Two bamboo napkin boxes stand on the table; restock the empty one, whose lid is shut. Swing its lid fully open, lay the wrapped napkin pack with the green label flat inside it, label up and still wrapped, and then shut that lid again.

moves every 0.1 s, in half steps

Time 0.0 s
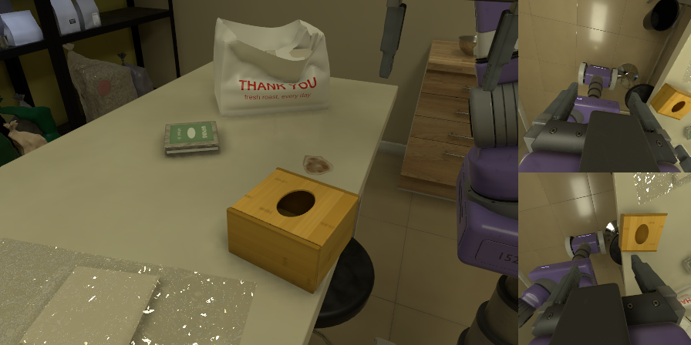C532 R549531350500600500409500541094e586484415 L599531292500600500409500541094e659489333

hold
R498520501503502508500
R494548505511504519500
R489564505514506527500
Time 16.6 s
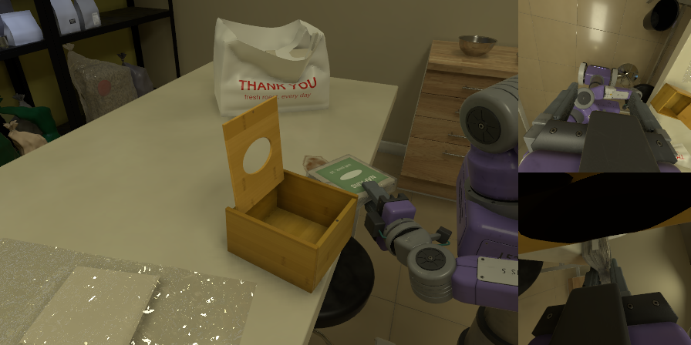C532 R558608409482500598500400500021e633582323 L599531292500600500409500541094e659489333

R494484499499498498500e494478492
R487458499495496496500e480440480
R482438496490496493500e476404473
R485428489489494491500e489402485
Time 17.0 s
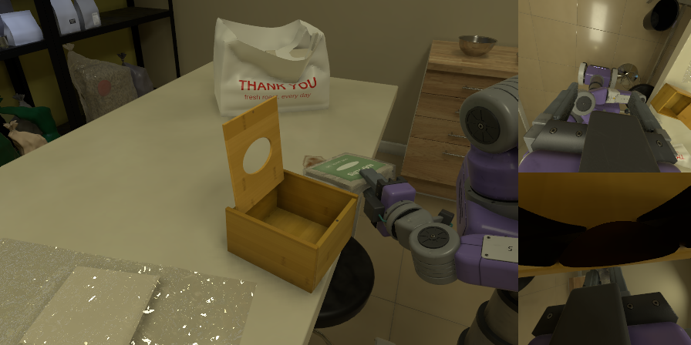C532 R555598408480507598496400506021e630570320 L599531292500600500409500541094e659489333

R488418479487490489500e514400499 Le502500499
R490410470486488488500
R491406464485490486500
R491408457485490486500
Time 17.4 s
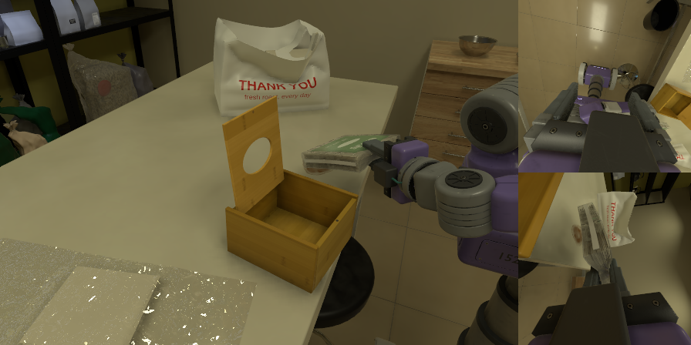C532 R553579402474521594485403518020e634546322 L599531292500600500409500541094e660489332

R489410451483488487500
R487412445483488487500
R485422442483490487500
R481440440482490486500
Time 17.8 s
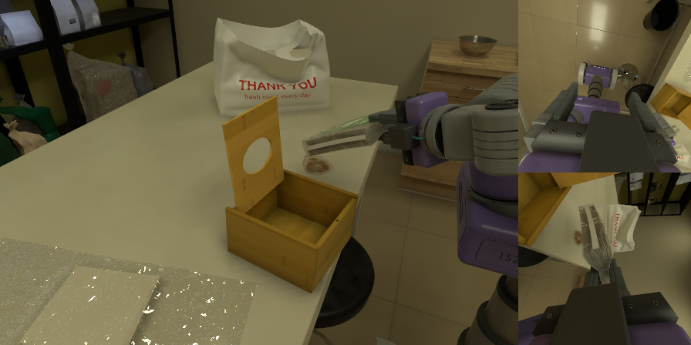C532 R551563392470535589475407528020e640524332 L599531292500600500409500541094e660489332

R473460438481488484500
R465478439480486482500e476444528
R455490441477484482500e460446524
R443496442474484482500e445444523
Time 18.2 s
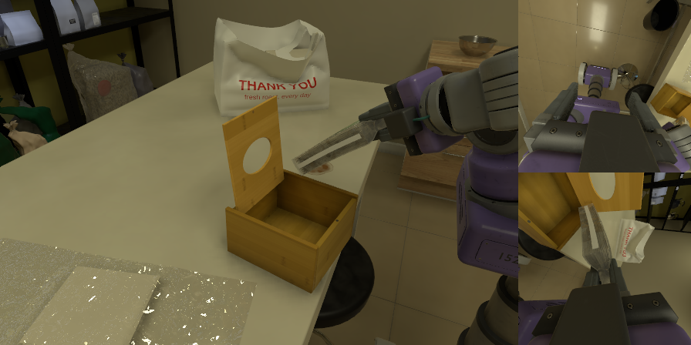C532 R542557377467555576458419541020e635511339 L599531292500600500409500541094e660490332

R433498442473484480500
R428502441475484479500
R443502455481488484500
R472502478
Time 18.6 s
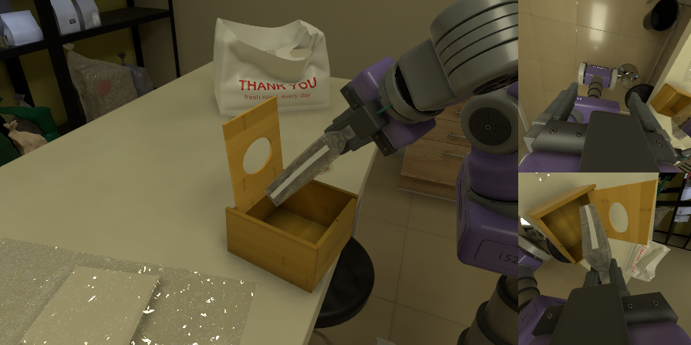C532 R528557367469571563444432548020e620500344 L599531292500600500409500541094e660489332

R495500494497498500500
hold
hold
hold
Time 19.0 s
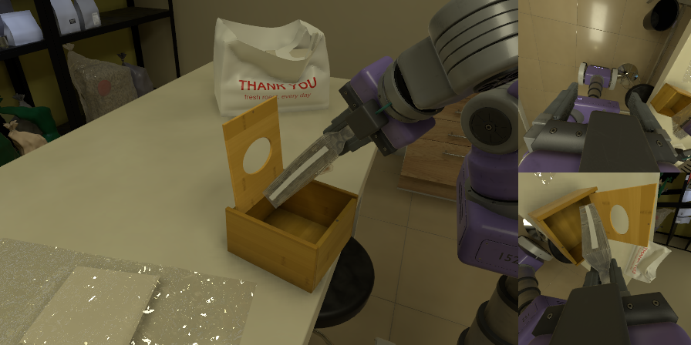C532 R529557366468571563444432548020e619500344 L599531292500600500409500541094e660490332

hold
hold
hold
hold
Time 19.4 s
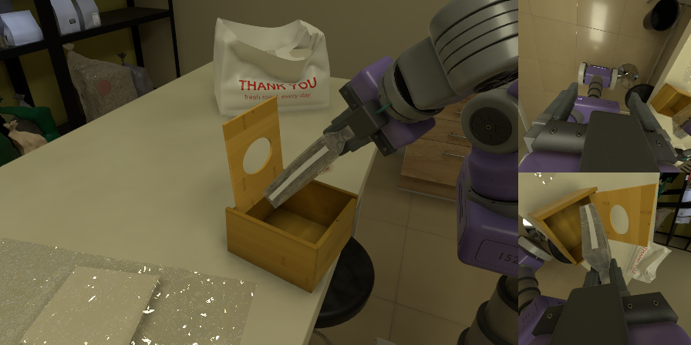C532 R528557366468571563444432548020e619500344 L599531292500600500409500541094e660490332

R497518502
R495534506
R496536508
R495534506
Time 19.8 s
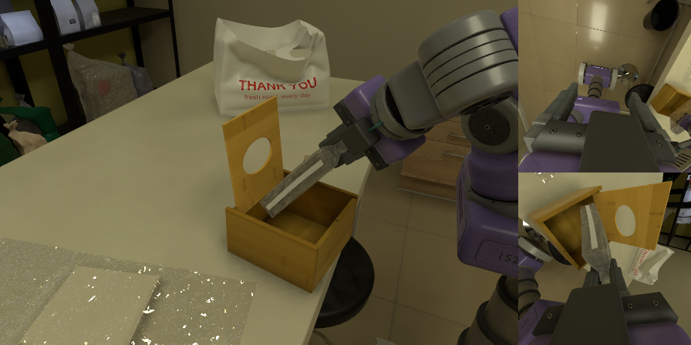C532 R528563368468571563444432548020e617501342 L599531292500600500409500541094e660490332

R491538504506500498500
R486542501511502495500
R480558497514500492500
R476572498514500492500
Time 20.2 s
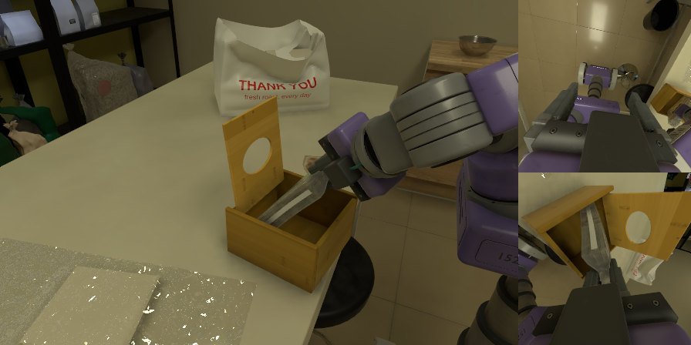C532 R524575368472567569441431542020e611506336 L599531292500600500409500541094e660489332

R479572505512500499500e467554455
R483564510506500505500e482552461
R487546509504500509500e491540474
R490528507503500508520e495528484
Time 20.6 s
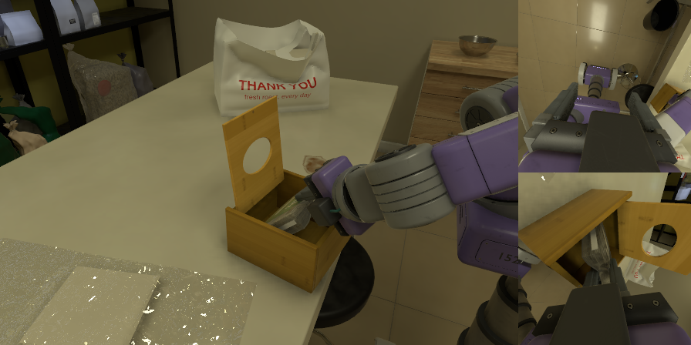C532 R520587370470562573444427539020e606517328 L599531292500600500409500541094e660489332

R494512505
hold
hold
hold
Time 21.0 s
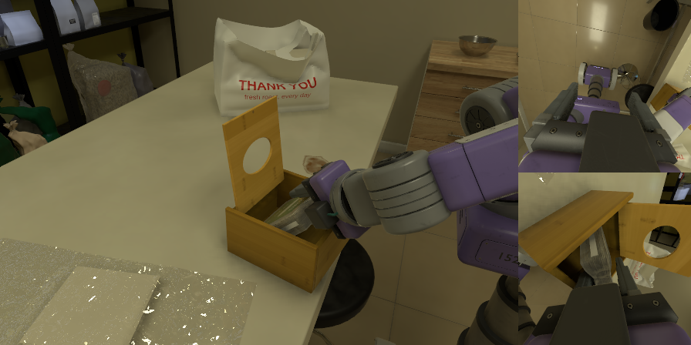C532 R520588370469561573445426539040e605519327 L599531292500600500409500541094e660489332

hold
R500498497
R499492486501500502500
R497484472
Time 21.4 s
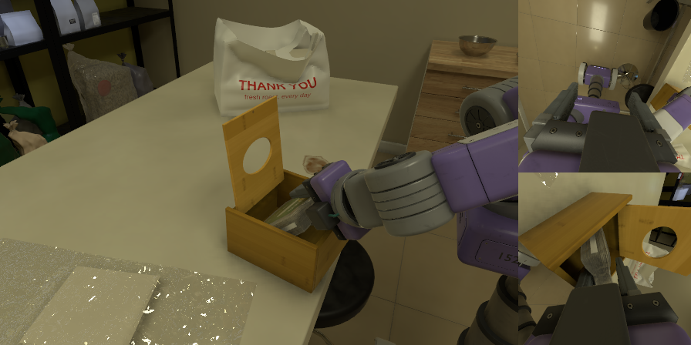C532 R520587368469561573445426538040e606519327 L599531292500600500409500541094e660489332

R497480465
R500478463
R507476463
R508470467500498500508
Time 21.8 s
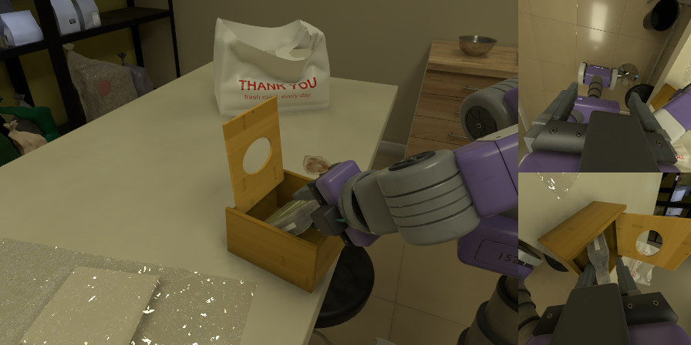C532 R520582360469561573445426538040e607519327 L599531292500600500409500541094e660489332

R487452489492490503500
R463438514485482506500
R450434529481480509500
R446436532481480509500
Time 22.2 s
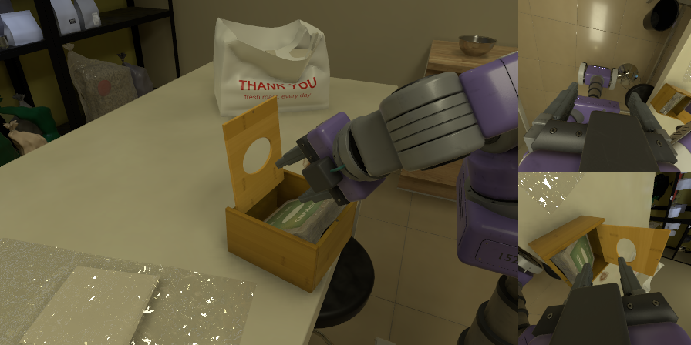C532 R512569363457566561444427539048e608508335 L599531292500600500409500541094e660489332

R445440533481478509500
R443442534481478509500
R441444538481480509500
R444448538484482509500
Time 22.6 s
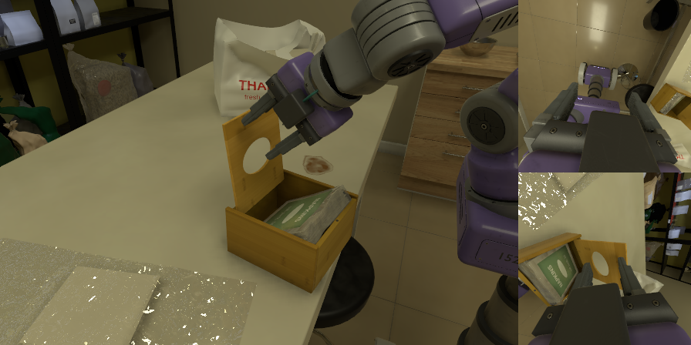C532 R500556371445571544442429541048e605495349 L599531292500600500409500541094e660489332

R466468525492488506500
hold
hold
R500500497
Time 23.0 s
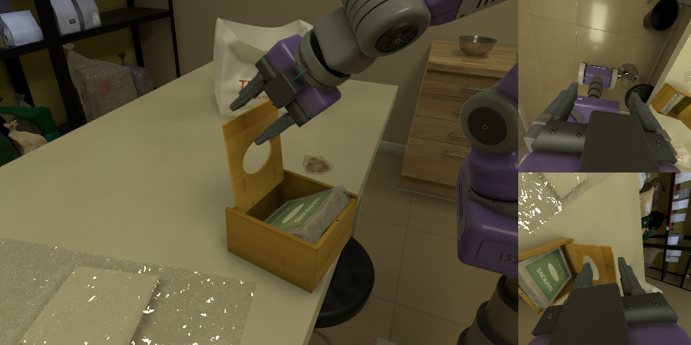C532 R497554373442571540442429540048e603491354 L599531292500600500409500541094e660489332

R504504499500502500482
R531522495505508496500e519518469
R561542488513514493500
R573550484517518490500
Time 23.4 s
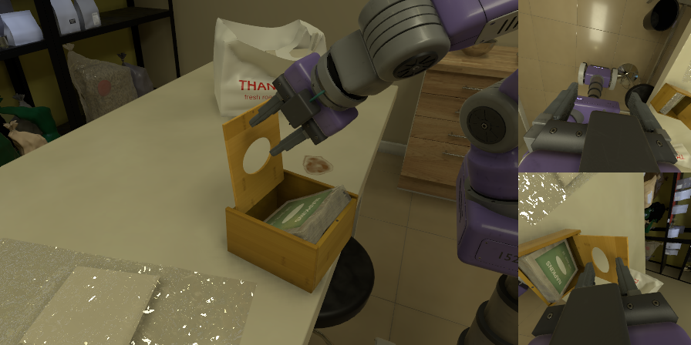C532 R506560371447570549442429540033e607495348 L599531292500600500409500541094e660489332

R568550488516520488500
R557550493516520488500
R548550495516518491500
R538548497516518491500
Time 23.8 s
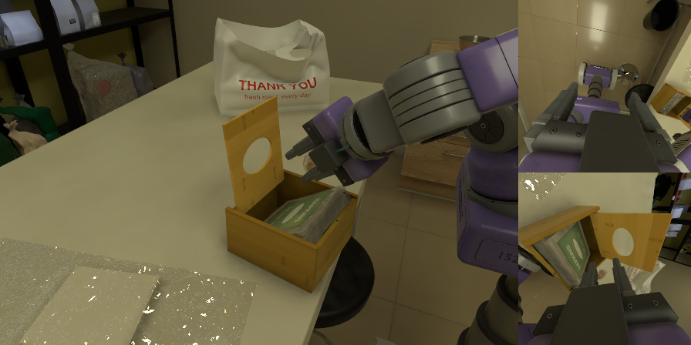C532 R518570369460566563443428539030e611504338 L599531292500600500409500541094e660489332

R529546499515518489500
R516546501511514492500
R505548504506508495500
R498548504503504498500
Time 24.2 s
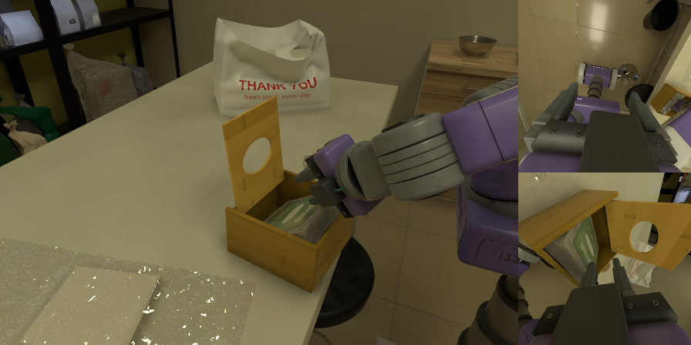C532 R521579370469563571443428539030e607512331 L599531292500600500409500541094e660489332

R495546504
R492542503
R490536507
R484530512
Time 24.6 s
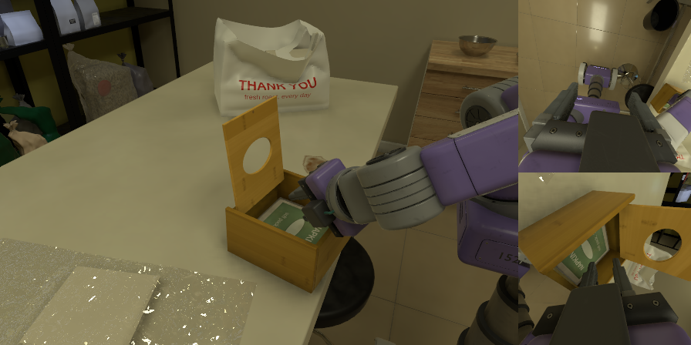C532 R519589371470563572443428539030e603517328 L599531292500600500409500541094e660489332

R483522510
R508496494
R534468478498500501518e543484508
R528450474497498502500e546474516
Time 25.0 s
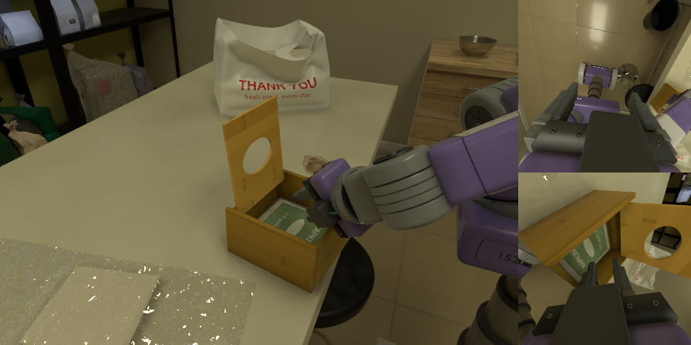C532 R521587369469563571443428539030e605517329 L599531292500600500409500541094e660489332

R504444475494494502500e528468522
R470436470491488504500e509464526
R451430466487484507500e498462528
R447432482487484509500e493458535
